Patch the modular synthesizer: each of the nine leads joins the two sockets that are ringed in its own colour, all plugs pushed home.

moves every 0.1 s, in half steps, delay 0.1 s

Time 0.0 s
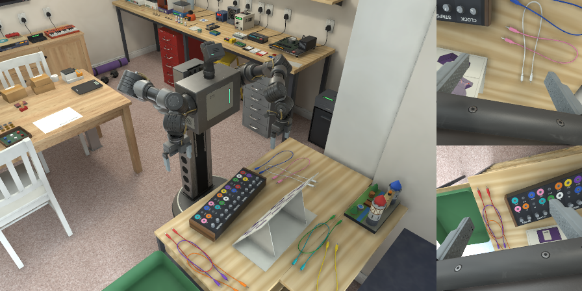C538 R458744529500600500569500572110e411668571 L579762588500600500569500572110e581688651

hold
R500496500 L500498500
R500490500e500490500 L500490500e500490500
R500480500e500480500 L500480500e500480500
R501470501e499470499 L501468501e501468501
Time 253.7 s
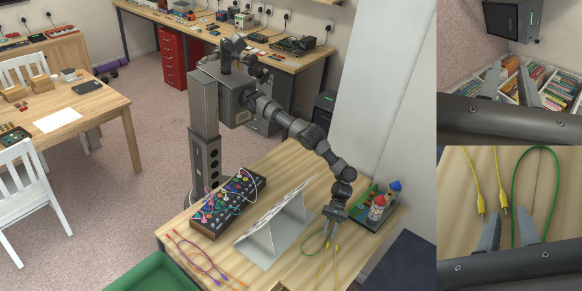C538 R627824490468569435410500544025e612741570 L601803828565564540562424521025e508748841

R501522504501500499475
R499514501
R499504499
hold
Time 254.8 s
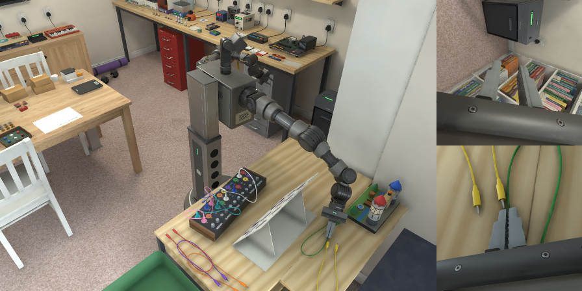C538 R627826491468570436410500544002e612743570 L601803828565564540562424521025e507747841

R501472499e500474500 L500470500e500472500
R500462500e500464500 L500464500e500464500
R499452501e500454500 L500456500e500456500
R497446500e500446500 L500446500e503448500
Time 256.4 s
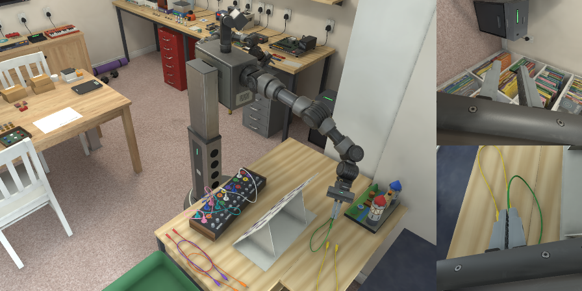C538 R627791491469570436410500544002e612706570 L601767828565564540562424521025e508711841

R500456500e500456500 L500456500e500456500
R500456500e500456500 L500456500e500456500
R497454500e500456500 L500454500e500454500
R499454501e500456500 L497456500e500454500
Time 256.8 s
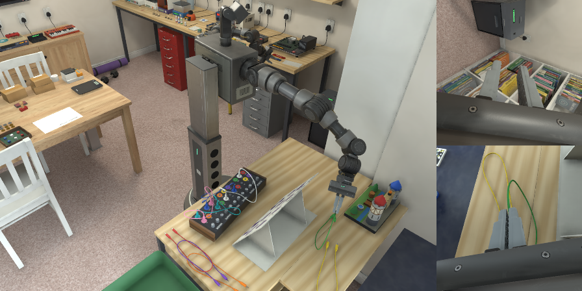C538 R627781491468570436410500544002e612697570 L601758828565564540562424521025e508702841

R500456500e500458500 L497458500e500456500
R500460500e500460500 L500460500e500460500
R500458500e500458500 L501456501e500458500
R500456500e500458500 L500456500e500458500
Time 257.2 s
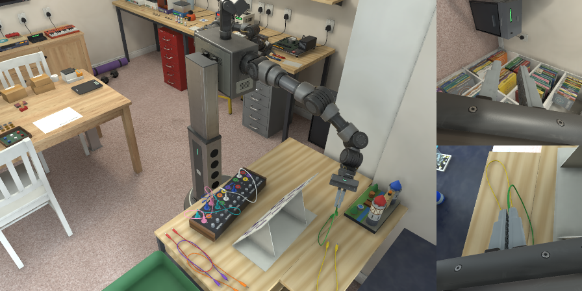C538 R627772491469570436410500544002e612688570 L601749828565564540562424521025e508693841

R500462500e501464501 L499464501e497462500
R499472501e501474501 L499474501e497468500
R497482500 L500482500
hold
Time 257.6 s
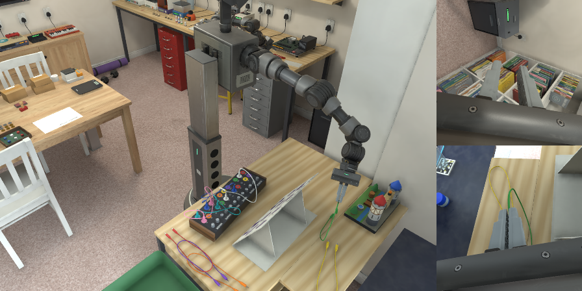C538 R627765491468570436410500544002e612682570 L601742828565564541562424521025e508686841

hold
hold
hold
hold
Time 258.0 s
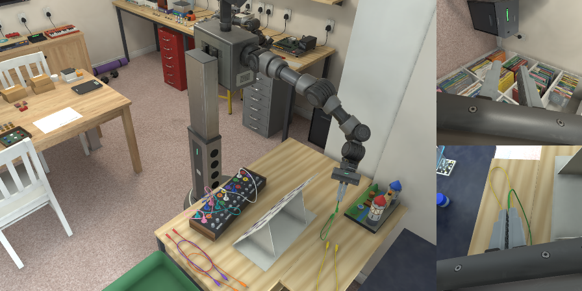C538 R627765491468570436410500544002e612681570 L601741828565564540562424521025e508686841

hold
R503494509504498501500
R506488520510498501500
R508480534517496500500
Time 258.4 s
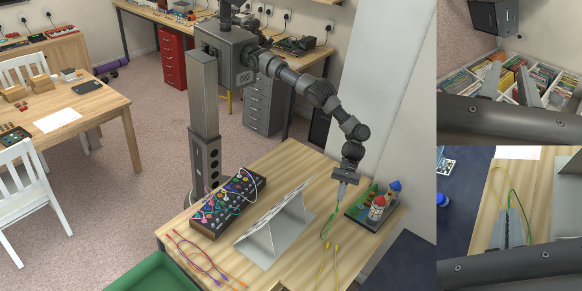C538 R627764492469571437410499543002e612679570 L601741828565564541562424521025e508686841

R510472544524494502500 L499500501
R510464555530492502500
R511460565534492503500
R512458569537492503500
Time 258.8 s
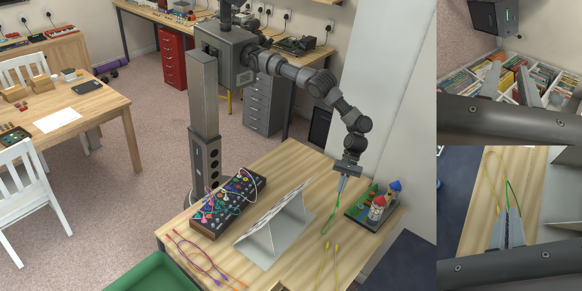C538 R629758502471581449408490538002e611665570 L601741828565564541562424521025e508686841

R516458571540492503500
R516458571540492503500
R514458571537492503500
R511456571537492503500
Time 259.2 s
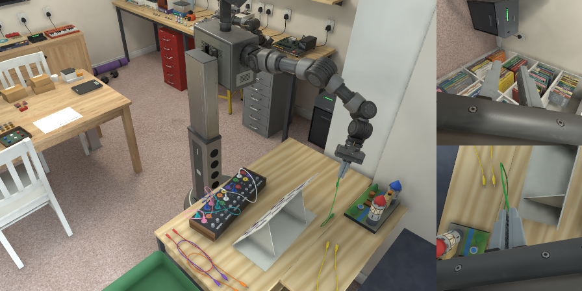C538 R633750516471591470406479528002e609654571 L601741828565564541562424521025e508686841

R507454572540492503500
R501452572540490503500
R497454571540490503500
R490454569540492503500
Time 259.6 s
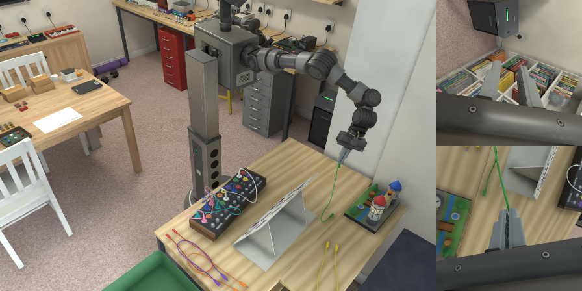C538 R633739533470595497405471513002e608647573 L601741828565564541562424521025e508686841

R484452569540492503500
R480450568538492502500
R475448569538492502500
R473450569538492505500
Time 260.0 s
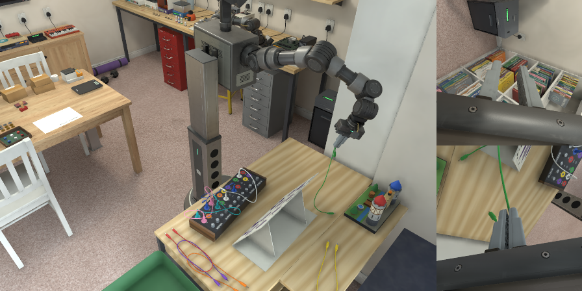C538 R630730546468593518405468500002e605639575 L601741828565564541562424521025e508686841

R474450568538490505500
R476450566540490503500
R476450566540492503500
R473448566540492503500
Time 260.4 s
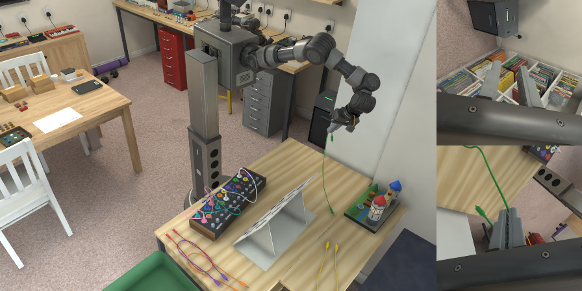C538 R625719560464585540407468485002e606632579 L601741828565564541562424521025e508686841

R473448566537492503500
R477460568535488502500
R484482566530486499500
R500522568516478496500
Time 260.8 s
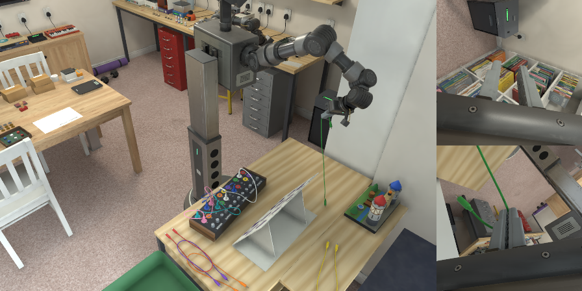C538 R619710575459571558409473468002e606627583 L601741828565564540562424521025e508686841

R512558569503470492500
R521578567496466487500
R525584565494468486500
R526584567494468486500
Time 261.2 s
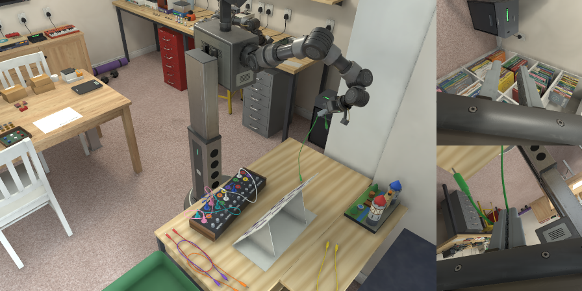C538 R623725589452574547417479448002e603634576 L601741828565564541562424521025e508686841

R525584568494468486500
R522584568493468484500
R519586565494468483500
R508590557494468483500
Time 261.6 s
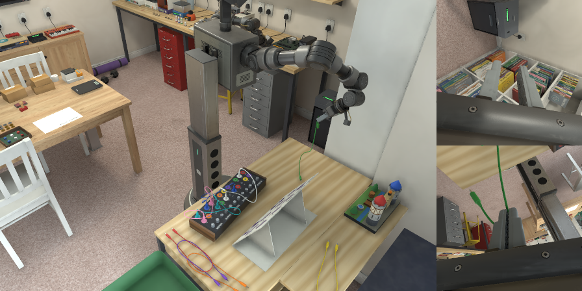C538 R627743604450581532430484430002e610646575 L601741828565564541562424521025e508686841

R495590547496468482500
R480592537499468479500
R466592528500470477500
R456592521499470476500
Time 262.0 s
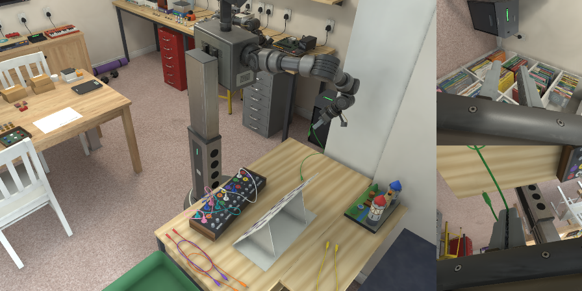C538 R625760611455587521444491417002e614659574 L601741828565564540562424521025e508686841

R450592518499470473500
R449592517500470475500
R452590517499472476500
R455590519499472476500
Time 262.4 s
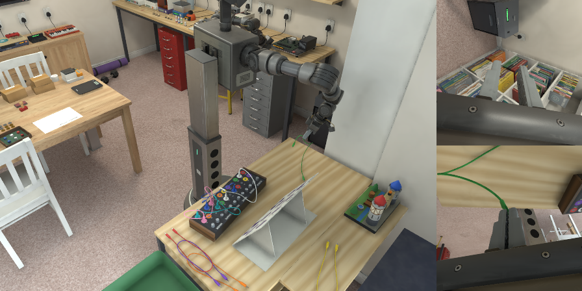C538 R615779615467594512463499407002e615670572 L601741828565564540562424521025e508686841

R462586524499472476500
R472572528497478475500
R484558532496486473500
R490552538495492472500
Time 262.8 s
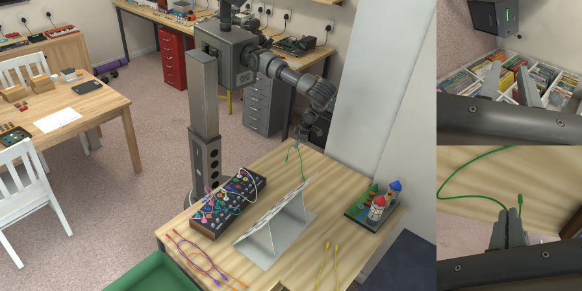C538 R607796621483598506479502402002e613688572 L601741828565564540562424521025e508686841

R494550542493492473500
R498548544495492472500
R500546542496492473500
R498546544496492473500
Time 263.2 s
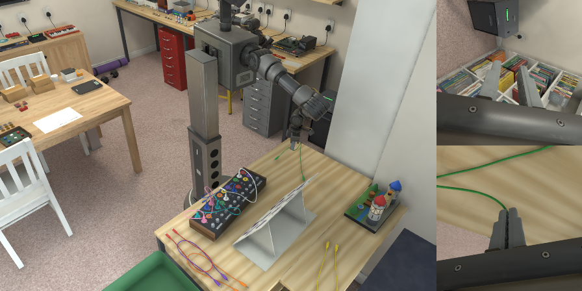C538 R606807629502600502486502401002e610707574 L601741828565564540562424521025e508686841

R498548547495492472500
R498548547495492472500
R498544547495494472500
R497536537497494477500
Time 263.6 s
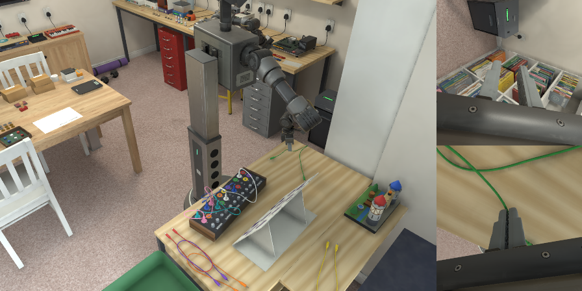C538 R606817639522598499492501400002e602725579 L601741828565564540562424521025e508686841

R497528528499496482500
R500520523499496484500
R501518518497496486500
R504514516497496489522
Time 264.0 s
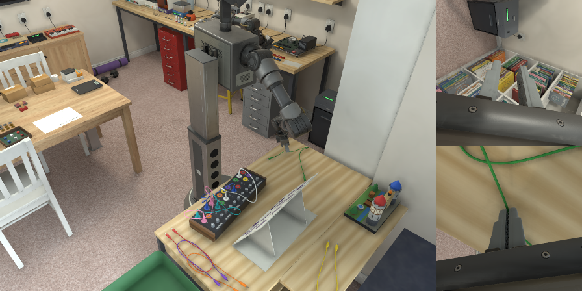C538 R605823645533594498495500400002e596732581 L601741828565564540562424521025e508686841

R507508507
hold
R503500500500500497500
hold
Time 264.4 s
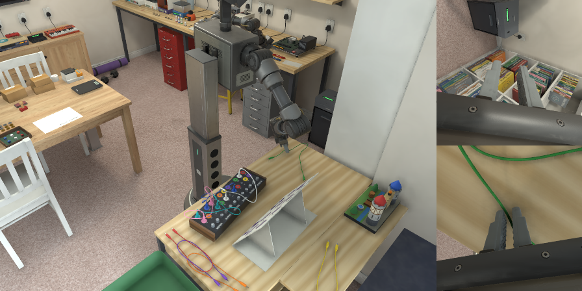C538 R605824647537593497496499400024e597735584 L601741829565564540562424521025e508686841

hold
hold
hold
hold
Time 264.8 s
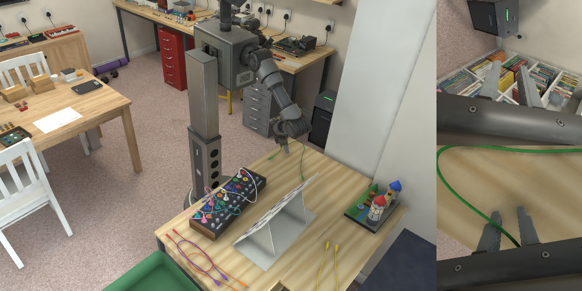C538 R605824647538593497496498400024e598735584 L601741828565564540562424521025e508686841

hold
hold
R509496489
R517488477
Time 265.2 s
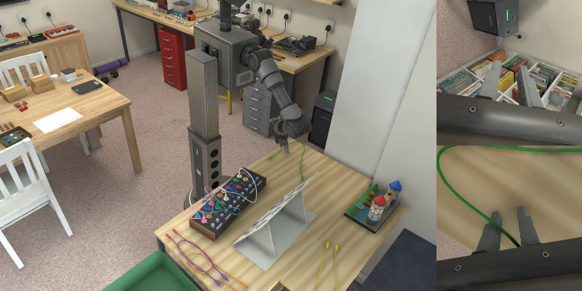C538 R605824647538593497496499400024e598734583 L601741828565564540562424521025e508686841

R523478463
R527470459501500501500
R520468472501500507500e530440479
R510468485501500513500e537450495
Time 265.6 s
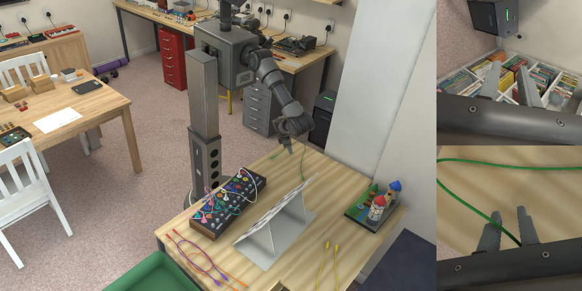C538 R611819639536593498496499400024e601723577 L601741828565564540562424521025e508686841

R506468489500500514500
R506464489500500517500
R506450486501500521500
R507434482501500527500
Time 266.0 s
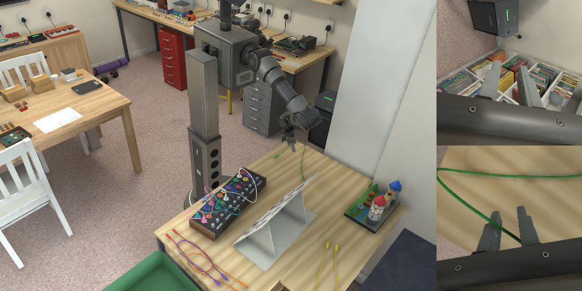C538 R612812638527596499497500400024e609715578 L601741829565564540562424521025e507686841

R510426473501500533500
R513422468500502534500
R514418458500502537500
R517414452503500540500
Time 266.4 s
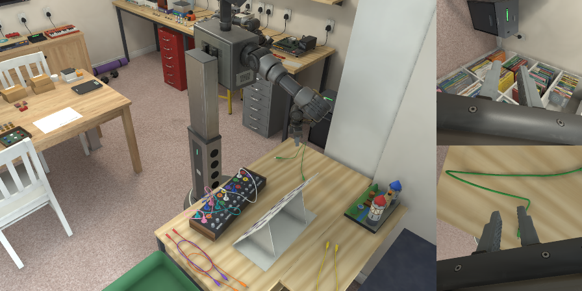C538 R614796632506600499496500400024e615697576 L601741828565564541562424521025e508686841

R519418451504500538500
R517424452503500534500
R516438459503500528500
R513450465501500524500
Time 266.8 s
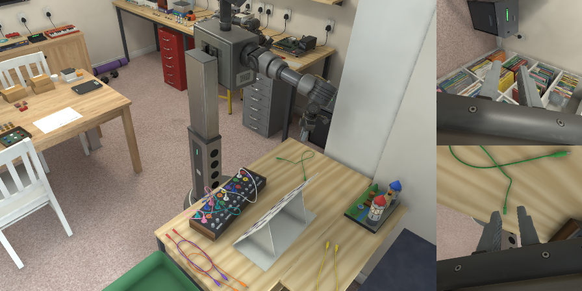C538 R618778620478598501496500400024e615678572 L601741828565564540562424521025e508686841

R509464477503500517500
R506476486503500511500
R503486492500500506500
hold
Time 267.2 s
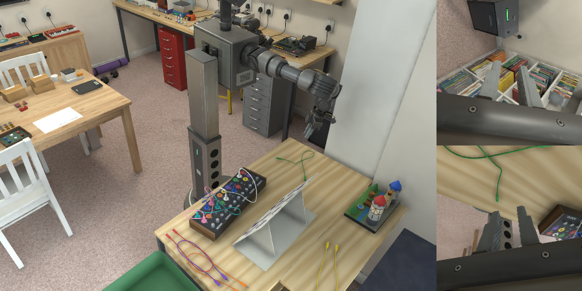C538 R620773617470595502496501400024e614674572 L601741828565564540562424521025e507686841

hold
hold
B500500499
B499500496
B499500491
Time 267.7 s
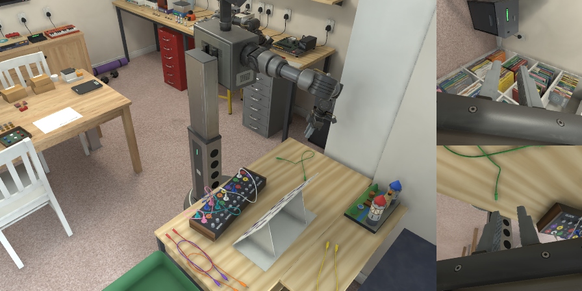C538 R620773616469595502496501400024e614674571 L601741828565564540562424521025e508686841

B498500486
B497500480
B497500476
L500498497 B496500471
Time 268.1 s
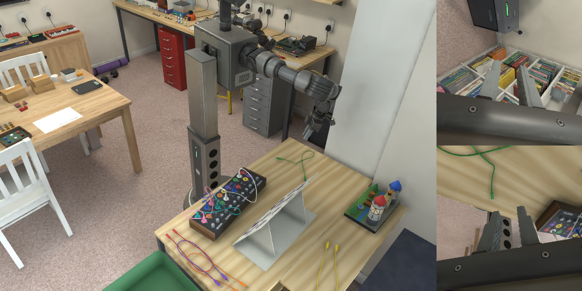C538 R615773610469595503491501400024e606674564 L607741823567564537563424518025e516686840

B495500467
R499500499 B495500462
B495500458
L501500499 B494500453
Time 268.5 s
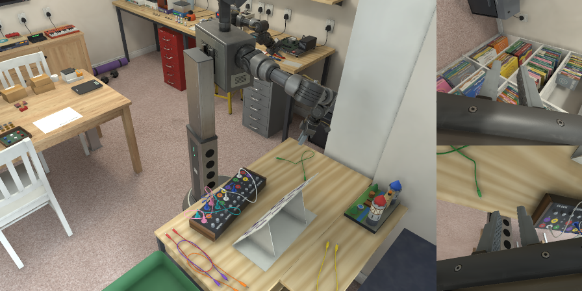C538 R605773597470595507480501402024e590674552 L619741810570564530564424512025e531686836

B493500449
R499500499 B492500446
B492500441
B492501438
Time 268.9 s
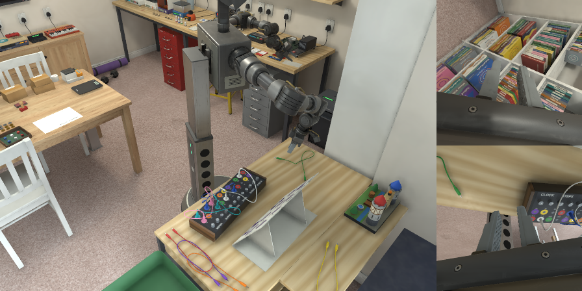C538 R587773581471595511465501406024e563674538 L634741788574564518565424501025e552686827

B491501434
B490501432
B490501429
L499498499 B490501427
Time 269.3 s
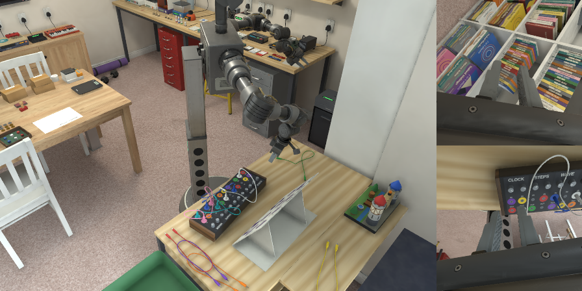C538 R560773564474595517447501415024e527674527 L648741757576565503564424488025e576686812

B489501423
B489501422
R497500500 B489501420
B489501418
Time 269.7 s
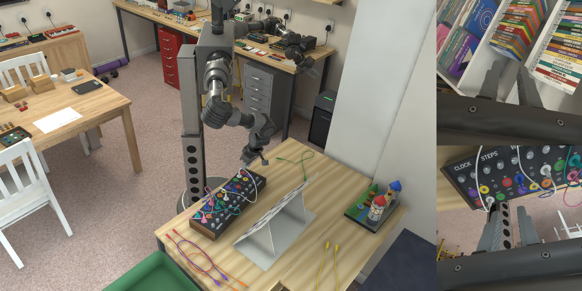C538 R525773551479595523428501430024e484674523 L656741718575564485560424473025e600686788

B489501416
B489501417
B488501415
B488501415
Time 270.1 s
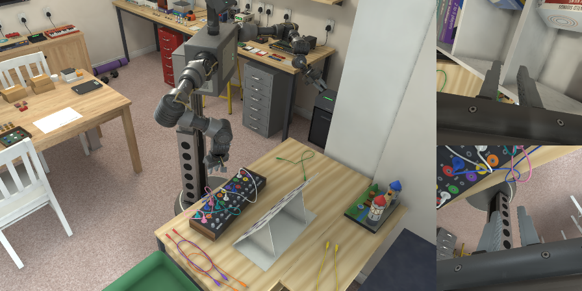C538 R485773548485595527413501451024e438674531 L655741676569564466551424459025e618686757

B488501413
B488501414
B488501414
B489501416
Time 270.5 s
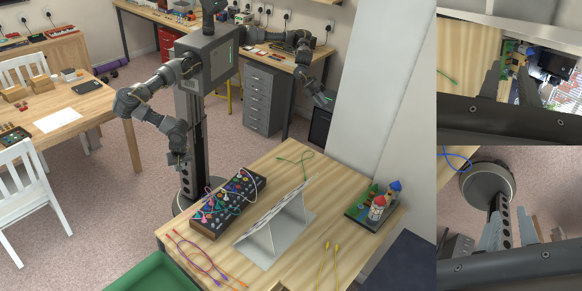C538 R439773556494595530402501478024e395674551 L639741629556564448537424446025e627686722

B489501416
B489501418
B489501419
B489501420
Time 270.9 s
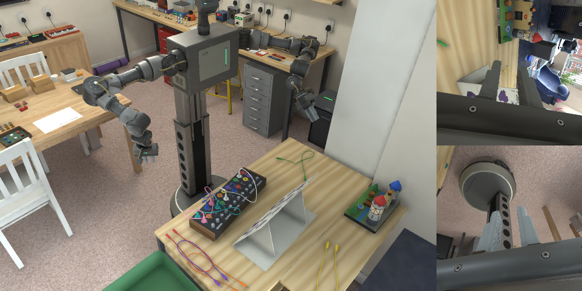C538 R408773571501595531400501500024e359674580 L619741598543565437524424439025e627686687

B489501423
B489501424
B490501427
B491501430
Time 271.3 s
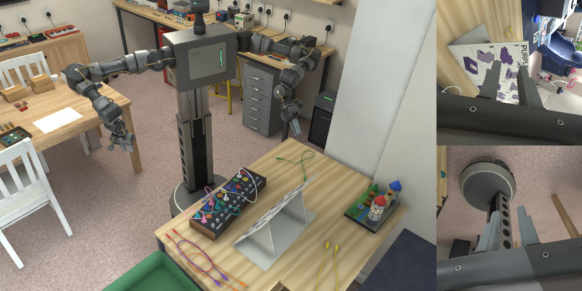C538 R376773598509595530404501527024e334674614 L586741568525564428507424435025e620686656

B491501434
R501498499 B491501437
B492501440
B493501444
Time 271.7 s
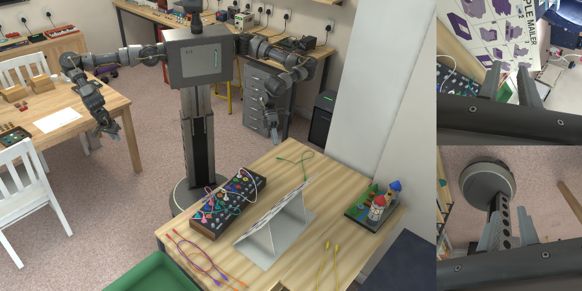C538 R359773619514595528410501543024e319674646 L562741554512564425496424435025e608686632

L501500501 B493501448
B493501451
R503500500 B494501455
B495501462
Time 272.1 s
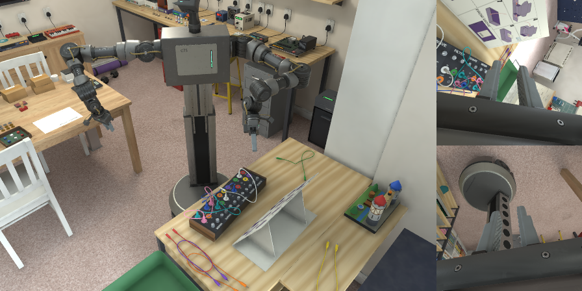C538 R347773643518595525418501558024e312674672 L535741544499564424484424437025e596686615

R501500499 L503500500 B495501466
B496501469
L503500500 B497501474
B498501479
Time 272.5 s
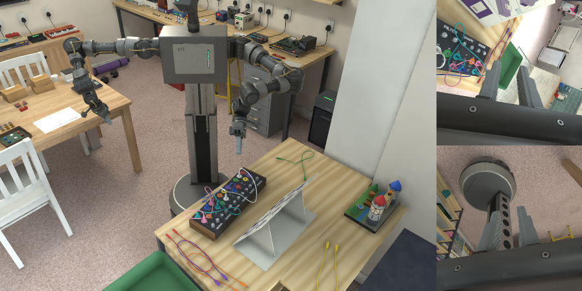C538 R342773656520595523424501565024e310674689 L521741541492564424479424438025e587686606

B498501484
R503498497 L503500500 B498501488
B499501493
hold
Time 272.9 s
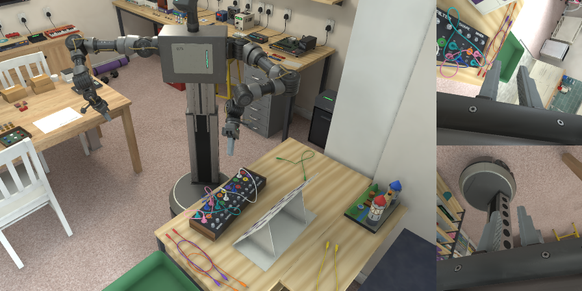C538 R340773662522595522427501568024e310674696 L514741539489564424476424439025e584686602

R500500500
hold
hold
hold
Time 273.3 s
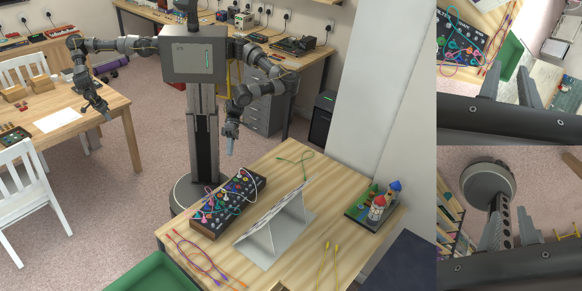C538 R340773662521595522427501568024e310675696 L514741539489564424476424439025e584686602

hold
L504514504 B500500500
L511528511501498504500
L527542527504494513500
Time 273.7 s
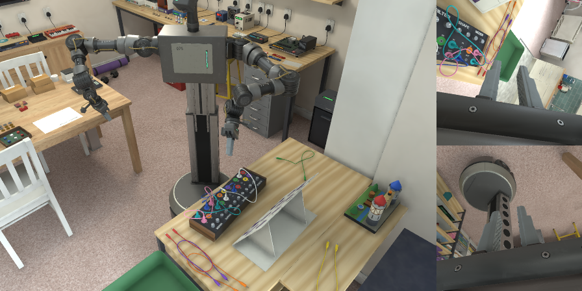C538 R340773662522595522427501568024e310675696 L514743540489565424476424439025e585688603

L541546541508490523500
L553546554515484535500
L555538558521478547500
L551532557525472551500
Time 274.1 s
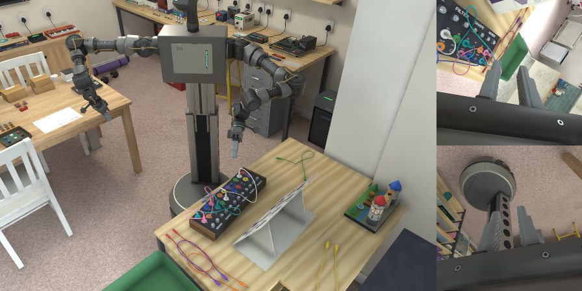C538 R340773662522595522427501568024e310674696 L523752549483568428497427432025e599694616

L545530554528470551500
L542528551529472550500
L545526551532472550500
L546524553534470548500e550484568
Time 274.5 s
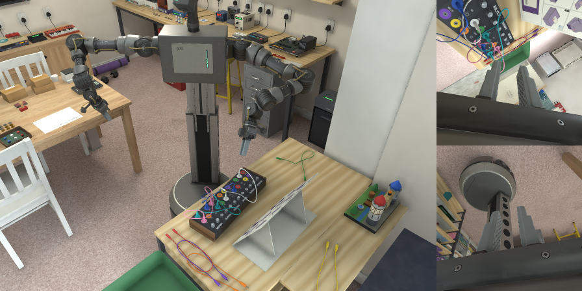C538 R340773662522595522427501568024e310674696 L532758560471573438537448423025e612695631

L546522553534468545500
L546524553536468543500
L546524553539468543500
L545524551541468541500
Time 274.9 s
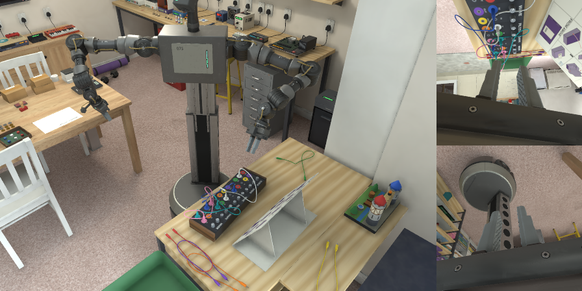C538 R340773662521595522427501568024e310675696 L542763571459576449566485426025e619692644

L546524553542468540500
L546524555544468536500
L546524553544468533500
L546524553545468531500
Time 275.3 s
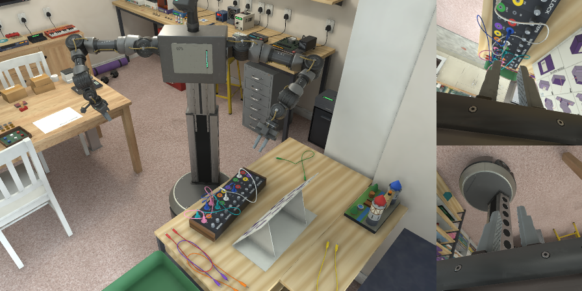C538 R340773662521595522427501568024e310675696 L551768582449577461580526446025e624689654

L546524553549468530500
L546522553551468529500
L546522553551468526500
L546522553551468523500
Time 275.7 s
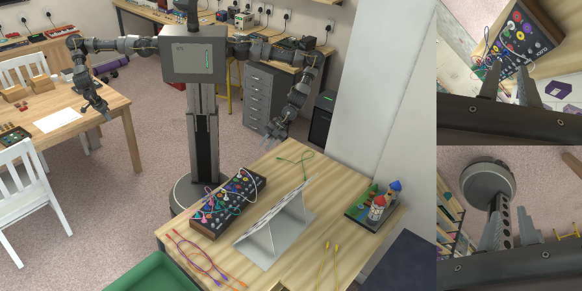C538 R340773662521595522427501568024e310675696 L561773594440576475580557481025e626686660

L546522553552468522500
L548524554555468519500
L546522553555470516500
L548522554556470515500
